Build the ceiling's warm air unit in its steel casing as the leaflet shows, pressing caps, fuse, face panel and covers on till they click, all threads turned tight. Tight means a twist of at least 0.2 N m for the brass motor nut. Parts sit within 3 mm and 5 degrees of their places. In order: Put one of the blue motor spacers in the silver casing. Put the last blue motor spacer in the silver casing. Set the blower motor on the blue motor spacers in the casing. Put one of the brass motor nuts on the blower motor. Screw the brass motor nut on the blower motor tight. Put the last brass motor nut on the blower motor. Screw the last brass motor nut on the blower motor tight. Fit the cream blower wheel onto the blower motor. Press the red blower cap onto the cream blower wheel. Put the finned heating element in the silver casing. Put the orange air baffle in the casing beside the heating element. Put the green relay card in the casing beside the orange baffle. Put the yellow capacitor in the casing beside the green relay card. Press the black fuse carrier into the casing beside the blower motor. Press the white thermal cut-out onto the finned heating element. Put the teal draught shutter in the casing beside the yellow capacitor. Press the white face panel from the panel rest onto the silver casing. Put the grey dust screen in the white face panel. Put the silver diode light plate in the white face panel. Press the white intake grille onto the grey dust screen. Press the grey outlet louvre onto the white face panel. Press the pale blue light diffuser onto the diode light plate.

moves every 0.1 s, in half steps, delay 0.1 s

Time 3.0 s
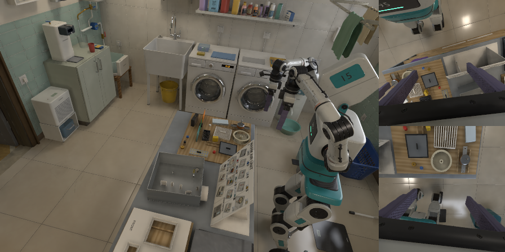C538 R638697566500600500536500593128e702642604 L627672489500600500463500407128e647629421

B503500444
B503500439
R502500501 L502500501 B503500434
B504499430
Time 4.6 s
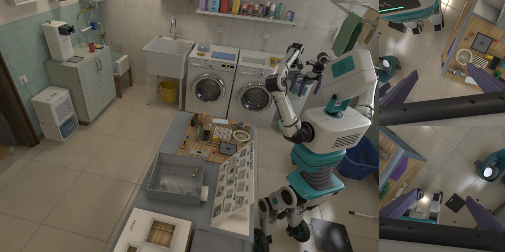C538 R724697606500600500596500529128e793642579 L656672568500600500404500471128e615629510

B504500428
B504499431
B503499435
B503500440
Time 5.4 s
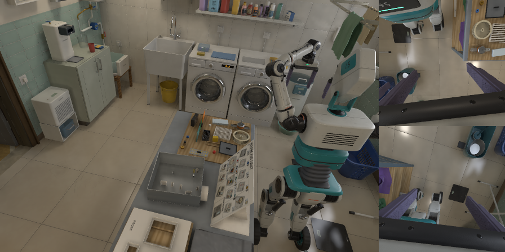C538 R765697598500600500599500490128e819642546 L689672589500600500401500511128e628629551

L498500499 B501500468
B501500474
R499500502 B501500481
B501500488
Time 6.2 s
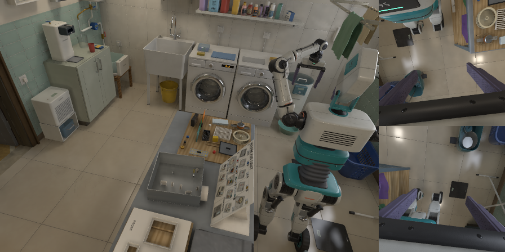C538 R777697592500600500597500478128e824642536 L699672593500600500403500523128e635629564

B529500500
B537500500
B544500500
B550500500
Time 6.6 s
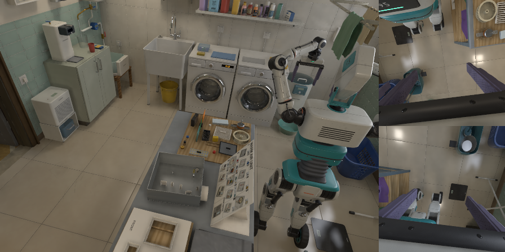C538 R779697604500600500597500478128e826642546 L702672604500600500403500523128e637629574

B556500500
B561500500
B564500500
B567500500
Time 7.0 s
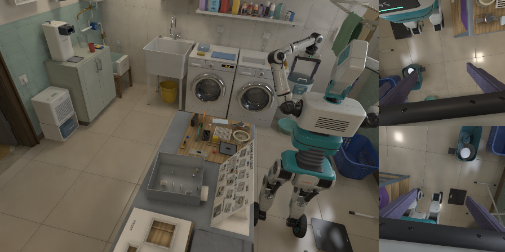C538 R785697627500600500597500478128e832642570 L708672628500600500403500523128e643629598

B568500500
B569500500
B568500500
B567500501
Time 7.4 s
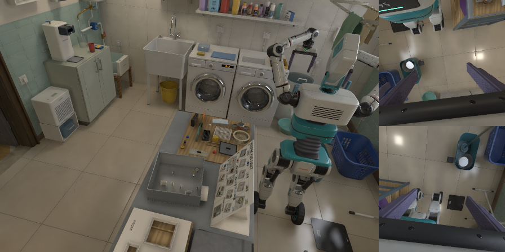C538 R792697657500600500597500478128e839642599 L714673657500600500403500523128e650629627

B564500501
B560500500
B554500500
B549500500
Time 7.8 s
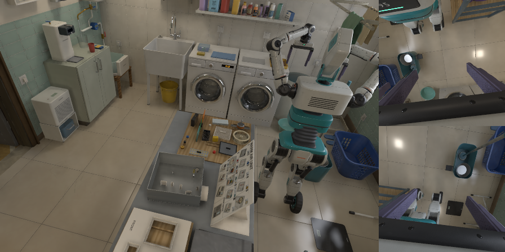C538 R798697685500600500597500478128e845642627 L721673685500600500403500522128e656629655

B542500500
B535500500
B527500500
B519500500
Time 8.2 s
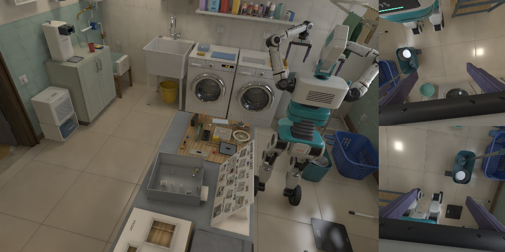C538 R802697704500600500597500478128e849642646 L725673704500600500403500522128e660629673

B511500500
B504500501
B502500506
B504500512
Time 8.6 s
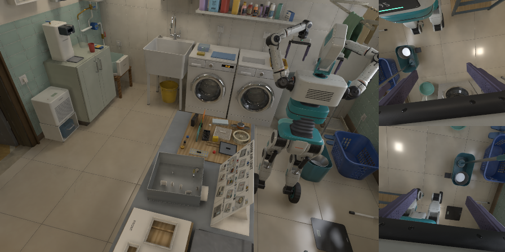C538 R803697709500600500598500478128e850642652 L726673709500600500402500522128e661629678

B508500519
B511500526
B513501532
R499500502 B516501538
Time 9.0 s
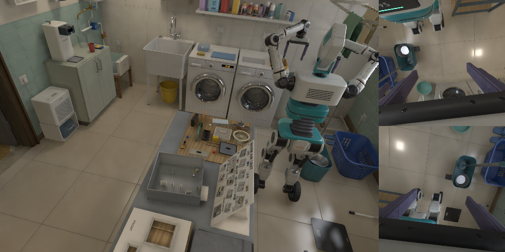C538 R798697716500600500599500484128e848642664 L721673711500600500401500516128e657629676

L498500499 B518501544
B520501550
B522501555
R498500499 B524501559
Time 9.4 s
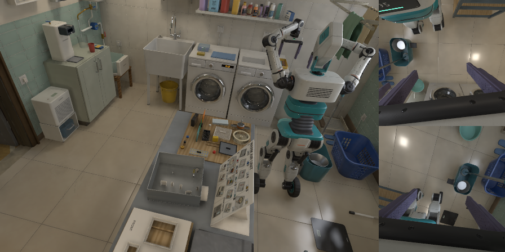C538 R786697729500600500600500496128e843642681 L710673715500600500400500504128e652629673

B526501564
R497500501 B527502568
L497500501 B529502572
B530502575
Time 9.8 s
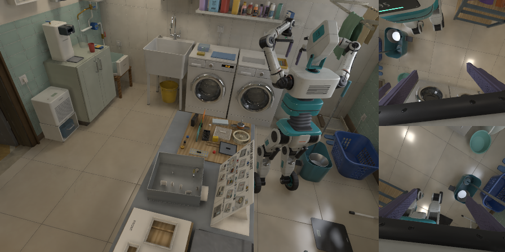C538 R765697747500600500599500516128e830642711 L694672718500600500401500484128e645629666

B531502578
B532502580
B533502582
B534503583
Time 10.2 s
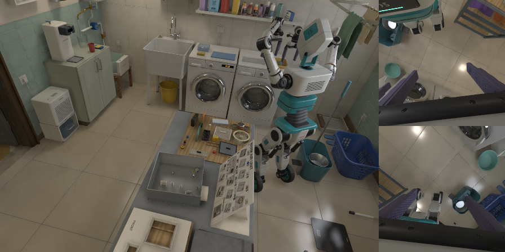C538 R735697762500600500592500539128e807642743 L672672717500600500408500461128e637629655

B534503584
B533503584
B533503583
B533502581
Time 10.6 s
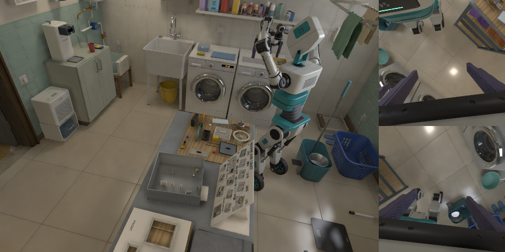C538 R699697770500600500579500561128e774642770 L650673711500600500421500439128e632629641

B532502580
B531502578
B530502576
B529502573
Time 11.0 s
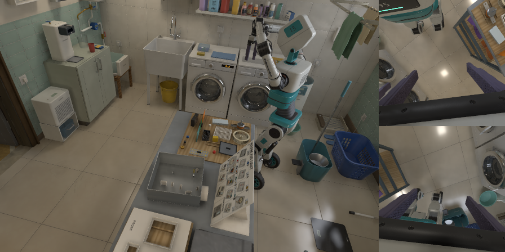C538 R665697769500600500562500579128e737642787 L632672700500600500438500422128e631629628

B528502569
B526502564
B524501560
B522501555
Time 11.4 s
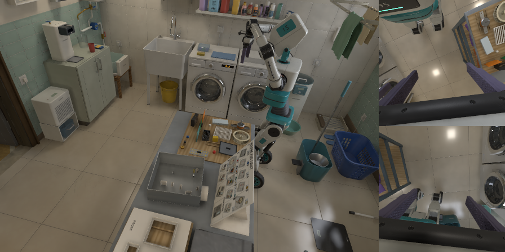C538 R635697761500600500544500590128e702641794 L618673686500600500456500410128e633629616

B520501550
R502500501 L502500501 B518501544
B515500538
B513500532
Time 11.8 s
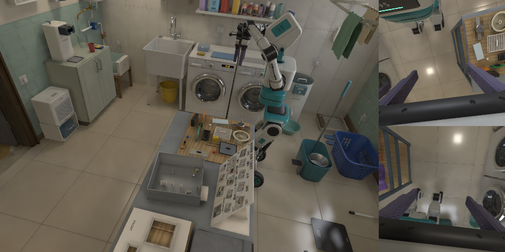C538 R614697751500600500528500596128e672642794 L609673674500600500472500404128e636629607

B511500526
B508500520
B505500513
R504498502 B502500506
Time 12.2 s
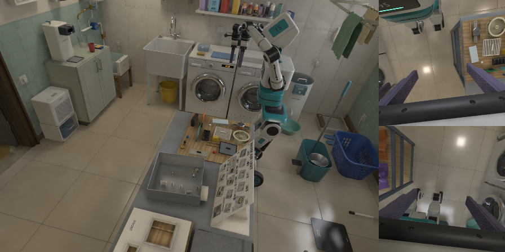C538 R605697745500600500521500598128e661642793 L606673668500600500479500402128e638629604

L501498503
hold
L500500500
hold
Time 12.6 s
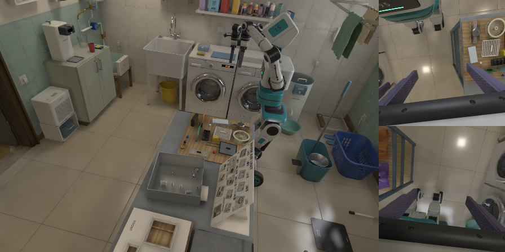C538 R605697745500600500520500598128e661642793 L606672668500600500480500402128e638629604

hold
hold
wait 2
L496502500499500502500
L489504499499500506500
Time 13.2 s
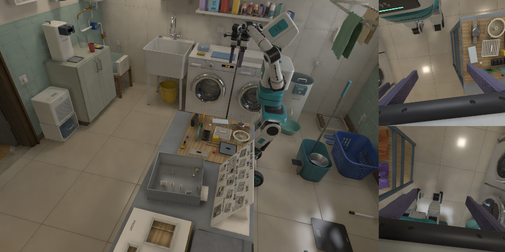C538 R605697745500600500520500598128e661642793 L606672668500600500480500402128e638629604

L482508500498502508500
L476508499499502511500
L469510499499504515500
L462510498497504519500
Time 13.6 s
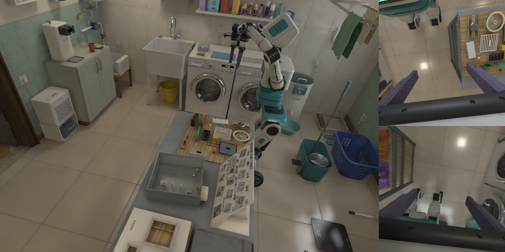C538 R605697745500600500520500598128e661642793 L602674668493600499479497402128e638629604

L456510497495506522500
L449510498495508527500
L444506500496510529500
L441504501495512531500
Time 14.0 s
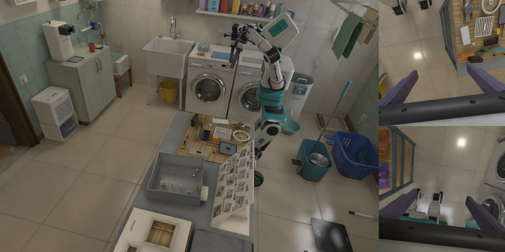C538 R605697745500600500520500598128e661642793 L592676667475597497475490404128e637629603

L436500502493514535500
L432494505492516537500
L432486510490520540500
L434480515489524542500
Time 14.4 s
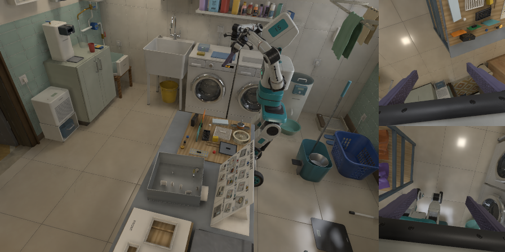C538 R605697745500600500520500598128e661642793 L575675669447584496467475409128e637630602

L436472523488528544500
L441464530487532547500e495510488
L450458539486536549500e493510487
L461452549485538551500e495508488
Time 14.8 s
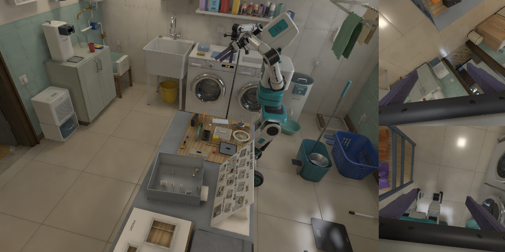C538 R605697745500600500520500598128e661642793 L564669674424565503460456420128e636631600

L473448560483542550500
L490448571480546551500
L508448583479550552500
L526452593485556551500
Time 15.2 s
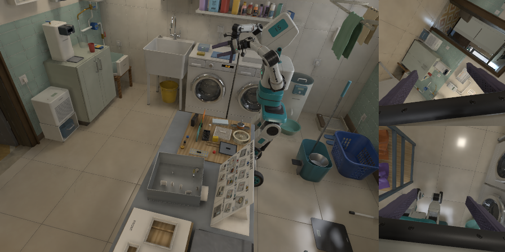C538 R605697745500600500520500598128e661642793 L560656691409530528460427446128e635633598

L539458597493562544500e484530469
L548466590503564533500e478544457
L548474568511562522500e471560447
L544480541518560514500e472570440
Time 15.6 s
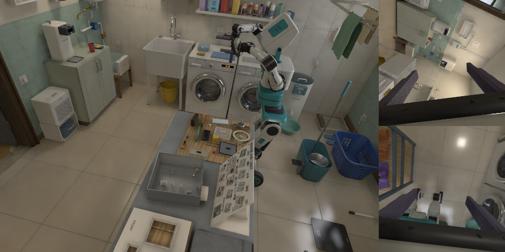C538 R605697745500600500520500598128e661642793 L568649708422509562461416463128e632639593

L540484519520556508500
L541492499517550507500
L545500483514548507500
L549508471512546511500
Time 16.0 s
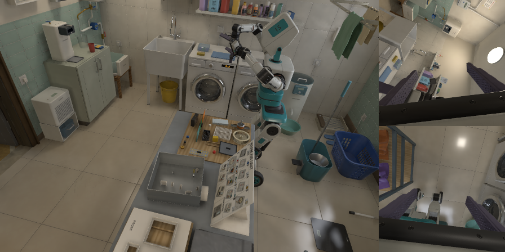C538 R605697745500600500520500598128e661641793 L578647711453495588453417470128e627654581

L553516460508542515500
L554522449501538519500e525568452
L556528441496534525500e532562456
L553542433489530530500e537560459
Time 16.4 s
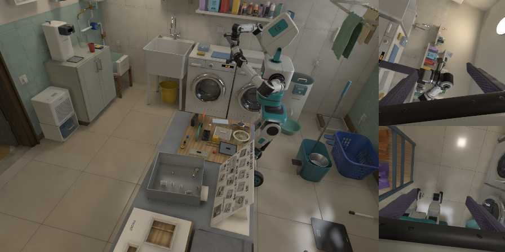C538 R605697745500600500520500598128e661642793 L590651702483488598457412482128e630671569

L547554427481526533500e544554460
L535574421472520533500e548548464
L521592416465512532500e550546470
L507608409458506528500
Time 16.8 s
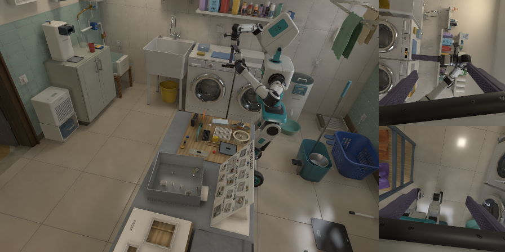C538 R605697745500600500520500598128e661642793 L600665686501503600479402503128e640683560

L496620399450502521500
L489624388447496515500
L485624377443490509500
L484622367442486503500
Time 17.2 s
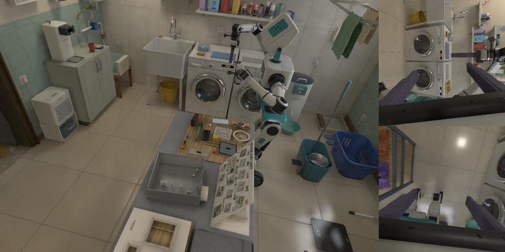C538 R605697745500600500520500598128e661642793 L599691663498539592494408539128e652691555

Re500500500 L486614358443484497500e553512489
L495602351445480494500
L504590346445476489500
L512574348447476488500
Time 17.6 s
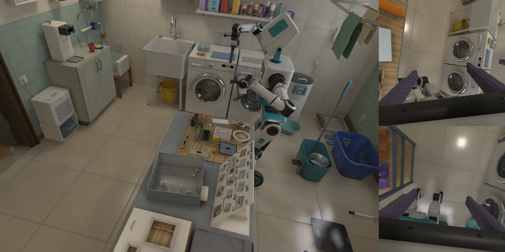C538 R605697745500600500520500598128e661642793 L598716631488573567485432572128e665694552

L521562353451474486500
L529548357454474485500
L535536367459474483500
L540526381464474483500
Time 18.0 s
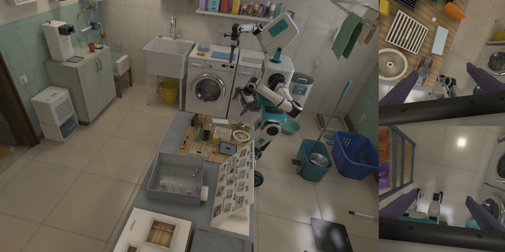C538 R605697745500600500520500598128e661642793 L603728599488593535464463586128e676695552

L541516395467476485500
L543508410471480487500e521502504
L540504424477482488500
L534502439481484490500
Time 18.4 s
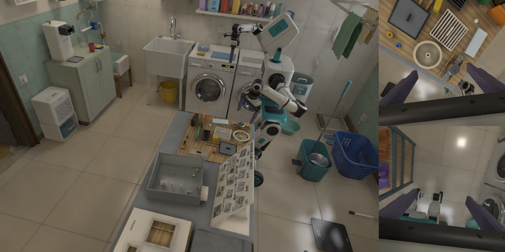C538 R605697745500600500520500598128e661641793 L614732575495599509446489583128e684694553

L529500452484486492500
L521498468489490494500
L513498480493494496500
hold
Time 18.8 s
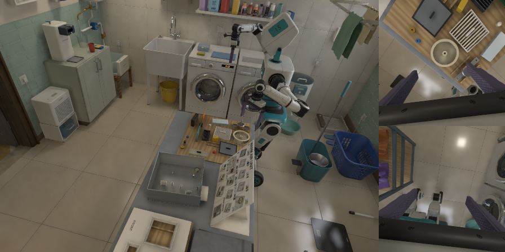C538 R605697745500600500520500598128e661642793 L619732568499600501439499579128e687694553

L501500498
hold
hold
L497512489501500498460
Re502500501 L495526475501500498460e514484503
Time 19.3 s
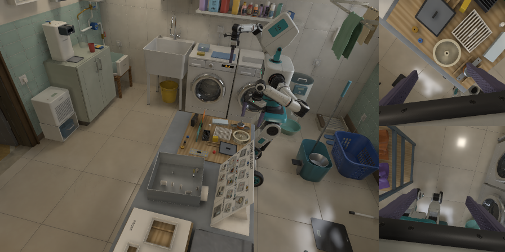C538 R605697745500600500520500598128e661642793 L619732567500600500439500579128e687694553

L494542459500500500460e524470506
L493552444e524474506
L489562435499498502460e510490503
L489568431500498500460
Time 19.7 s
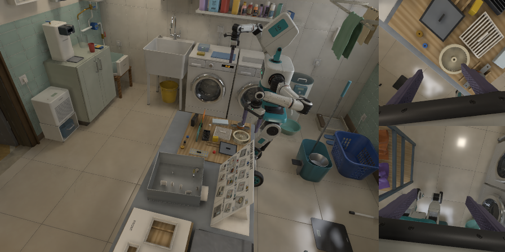C538 R605697745500600500520500598128e661642793 L618742557501600500439500579090e690689554

L490570429499500502460
L490568434499500502477
L490562445
L493556458
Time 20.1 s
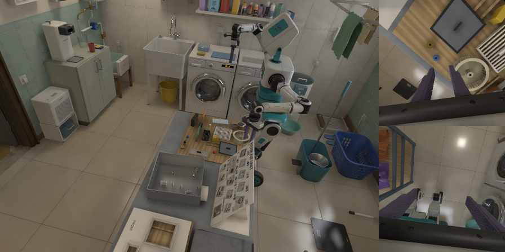C538 R605697745500600500520500598128e661642793 L615758541501600501438500578038e688689554

L495544475
L498530490e498508499
L499516497
hold
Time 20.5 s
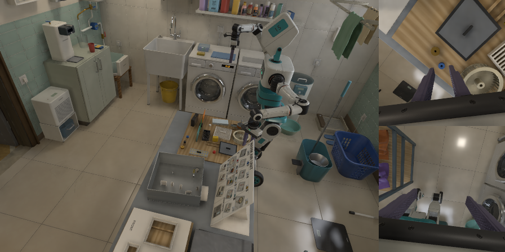C538 R605697745500600500520500598128e661641793 L615766537501600501438500578038e687690553

hold
hold
L500518500
L500536500499500502500
L500540500
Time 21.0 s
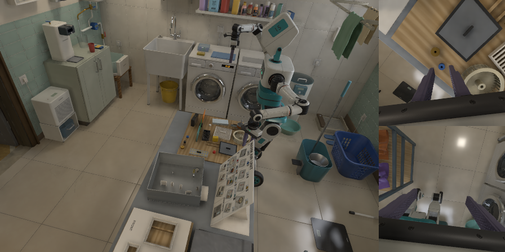C538 R605697745500600500520500598128e661641793 L614767537500600500438500578038e687690553

L500532500
L499518502
L500506500
hold
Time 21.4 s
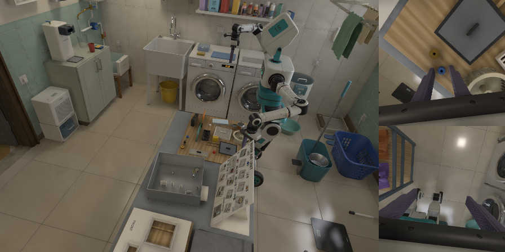C538 R605697745500600500520500598128e661641793 L614774537500600500438500579038e686690553

L500500500
L500500500500500500462
hold
hold
hold
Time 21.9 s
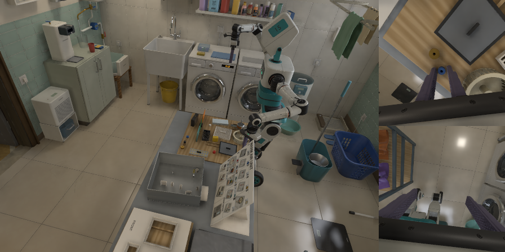C538 R605697745500600500520500598128e661641793 L614774537500600500438500579019e686690553

hold
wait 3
L500496500
L499482502
L495468504
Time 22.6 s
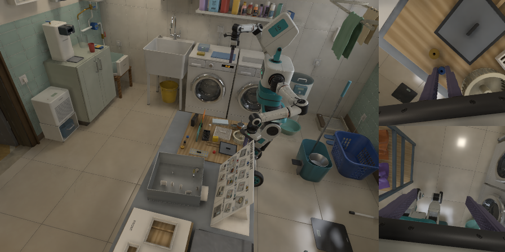C538 R605697745500600500520500598128e661641793 L614773537500600500438500579019e686690553

L483456516501504498500
L469446529501512498500e481504497
L453440543500526500500e464512495
L438436553500538500500
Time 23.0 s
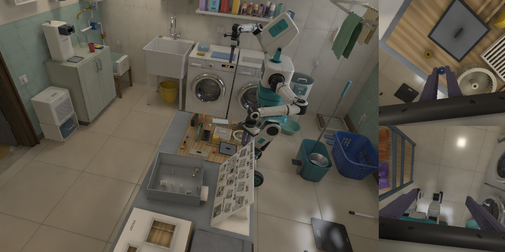C538 R605697745500600500520500598128e661641793 L609763542500600500443500582019e684690553

L434438558500548500500
L435442559500552500500
L442448551500542500500
L451456542501528498500
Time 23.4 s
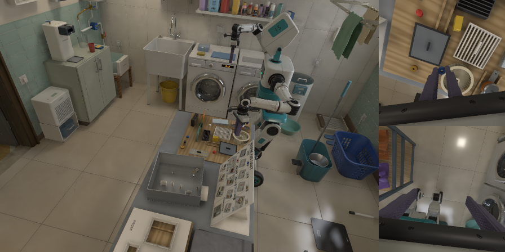C538 R605697745500600500520500598128e661642793 L595749554500600500476500597019e672691552

L463468532502516501500
L475478523
L487488511500502500500
hold
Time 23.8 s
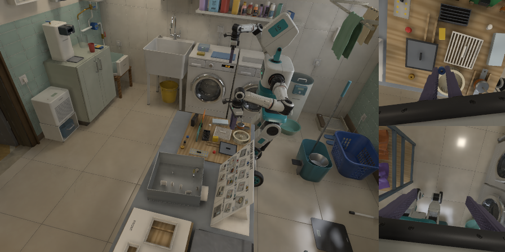C538 R605697745500600500520500598128e661642793 L588743561500600500486500599019e662691553

hold
hold
hold
B503500500
B508500500
